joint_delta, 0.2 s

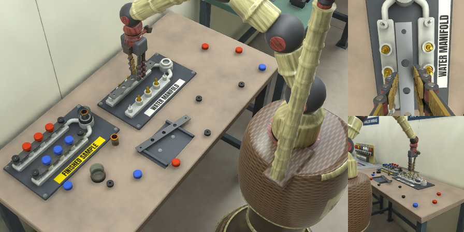R joints -13 28 25 78 0 50 -83, 665 144 998, -2 0 -100, -100 -9 2, 27. Torso joints 282. Base. Camera -358 1042 2297, 44 -48 -76, -74 -67 0

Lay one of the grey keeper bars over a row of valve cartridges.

R516543483451497516481473
